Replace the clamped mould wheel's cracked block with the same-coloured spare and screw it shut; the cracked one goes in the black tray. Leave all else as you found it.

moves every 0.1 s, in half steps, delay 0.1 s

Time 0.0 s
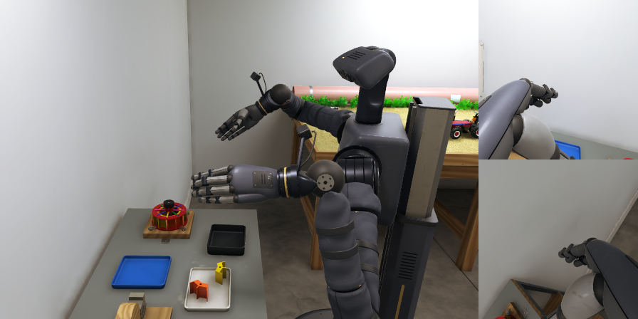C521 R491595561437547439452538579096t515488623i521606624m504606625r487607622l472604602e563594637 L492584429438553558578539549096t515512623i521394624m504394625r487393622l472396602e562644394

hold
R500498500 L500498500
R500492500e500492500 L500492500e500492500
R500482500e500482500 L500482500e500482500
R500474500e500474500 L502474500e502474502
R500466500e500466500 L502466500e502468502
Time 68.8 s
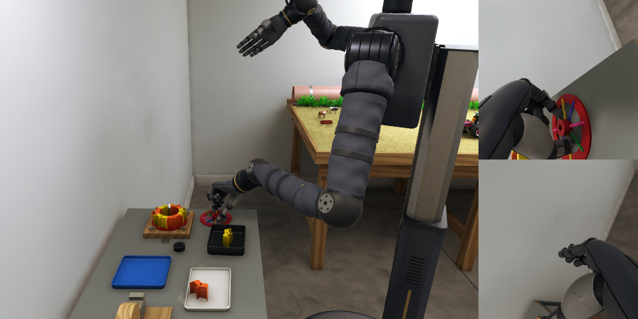C521 R507523575428547449464538585096t515488623i521606624m504606625r487607622l472604602e590522640 L485646507453586479540500409016t515475624i515431626m507456574r490460566l479461560e555594426

Lt500496500i500506500
Lt500496500i500504500
Lt500498499i500503499
Lt500494498i501508497m500500498r500500499l500500498
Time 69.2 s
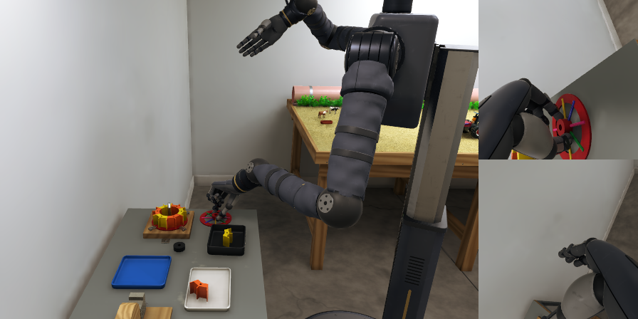C521 R507523575428547449464538585096t515488623i521606624m504606625r487607622l472604602e590522640 L485646507453586479540500409010t515471625i515436626m507456574r490460566l479461560e555594426

Lt501489497i502512496m500500497r500500497l501500497
Lt501488496i502512496
L500490500t501487497m500500497r500500497l501499497
L500472500m500500497r500500497
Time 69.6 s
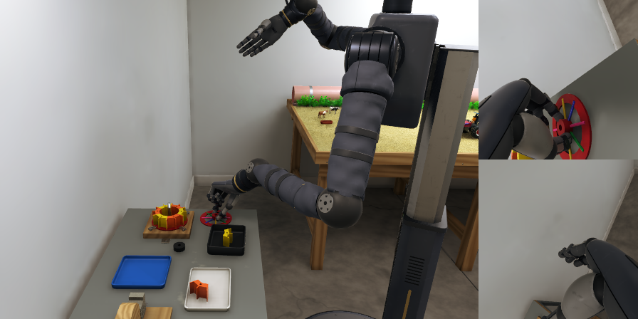C521 R507523575428547449464538585096t515488623i521606624m504606625r487607622l472604602e590522640 L485646507453586479540500409008t515470624i515438625m507456572r490460563l479461557e555594426

L494450496t501488497m500500497l500500498
L484432494m500500497r500500497l500500498
L464426487
L439430477500502500500m500500497r500499497l500499498
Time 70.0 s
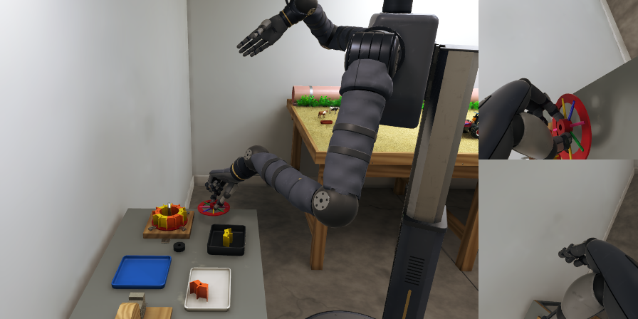C521 R507523575428547449464538585096t515488623i521606624m504606625r487607622l472604602e590522640 L483635506453586479540500409008t515470624i515438625m507456568r490460560l479460554e552592424

L417442470
L399452464m500500497l500499498
L397464462500502500500m500500497r499499498
L403474462
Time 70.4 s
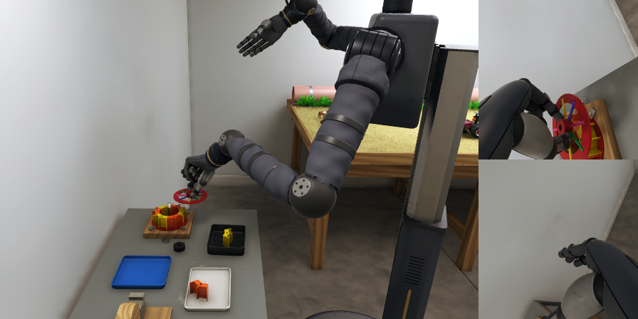C521 R507523575428547449464538585096t515488623i521606624m504606625r487607622l472604602e590522640 L464623500453586480539500408008t515470624i515438625m507456565r490459558l478459552e539584420

L429494474
L468518487
L496526498m500499499r500498499l500499499
L502516502
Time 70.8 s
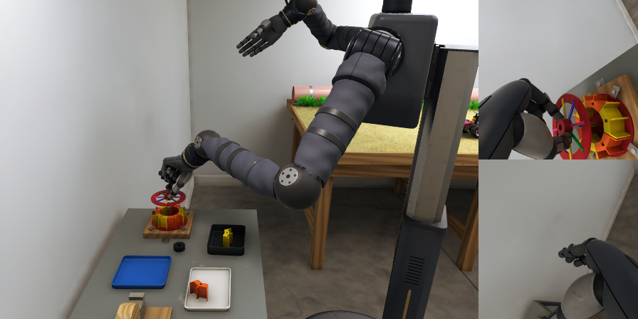C521 R507523575428547449464538585096t515488623i521606624m504606625r487607622l472604602e590522640 L452623495453586480539500408008t515470624i515438625m507456563r490458556l478459551e531579420

L502504500
hold
hold
L500508500500500502500
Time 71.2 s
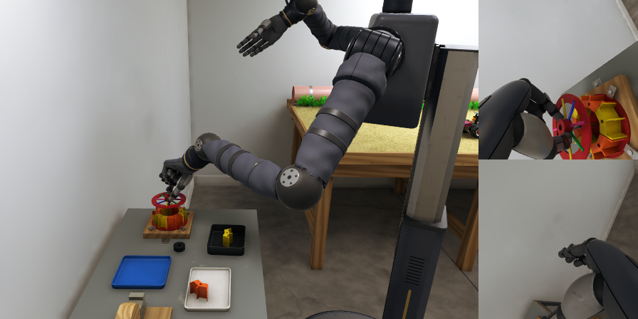C521 R507523575428547449464538585096t515488623i521606624m504606625r487607622l472604602e590522640 L452624495452586480539500408009t515470624i515438625m507455562r490457556l478458551e532580420

L500514500
L500516500
L500512500
hold
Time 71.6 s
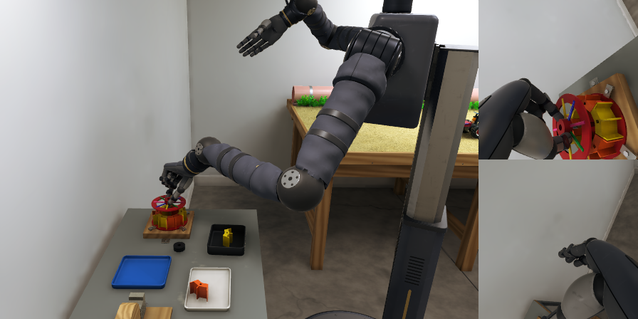C521 R507523575428547449464538585096t515488623i521606624m504606625r487607622l472604602e590522640 L452627495452585480539500408009t515470624i515438625m507455562r490457556l478458551e533581420

L500502500502502500500
hold
hold
L502512500
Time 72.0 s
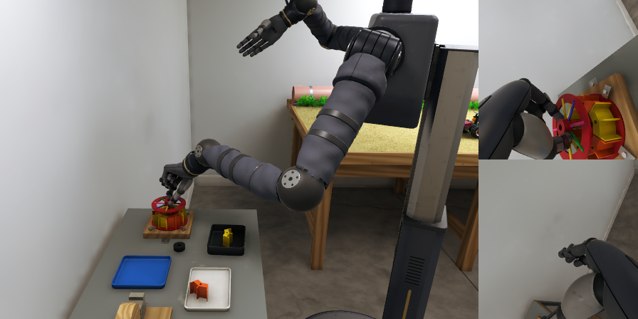C521 R507523575428547449464538585096t515488623i521606624m504606625r487607622l472604602e590522640 L452628495452585481538501407009t515470624i515438625m507455562r490457556l478458551e533581420

L500522500
L500526500
L500524500
L502514500
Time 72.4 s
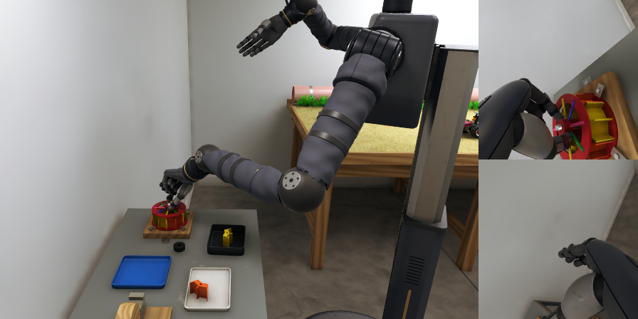C521 R507523575428547449464538585096t515488623i521606624m504606625r487607622l472604602e590522640 L452632495452585481538501407009t515470624i515438625m507455562r490457556l478458551e534582421

L502504500
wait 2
Lt501494499i501506499
Lt501500500i500501500
Lt500502500i500498500
Lt500503500i500497500
Lt500504500i500496500
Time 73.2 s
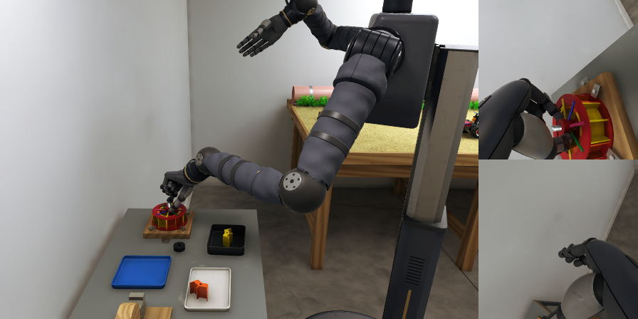C521 R507523575428547449464538585096t515488623i521606624m504606625r487607622l472604602e590522640 L452633495452585481538501407011t515472624i515436625m507455562r490457556l478458551e534582422

Lt500505500i500495500m500501503r500501502l500501501
Li500495500m500501506r500504504l501503503
Lt500502500m499500507r500501505l500501504
Lm499500506r500501503l501502504
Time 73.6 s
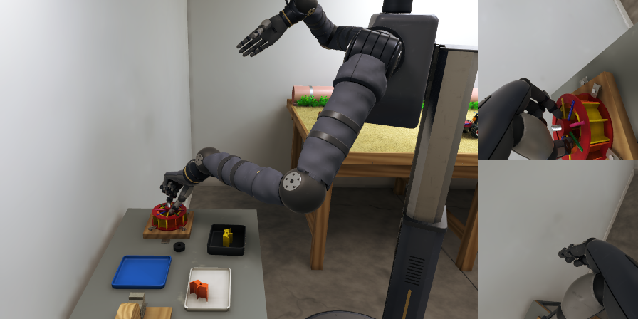C521 R507523575428547449464538585096t515488623i521606624m504606625r487607622l472604602e590522640 L452633495452585481538501407018t515477624i515431625m507456566r490459558l478460553e534582422

Lm500500506r500500506l501501506
L500492500m500501504
L500480500m500500503r500501505
L500464498r500500502
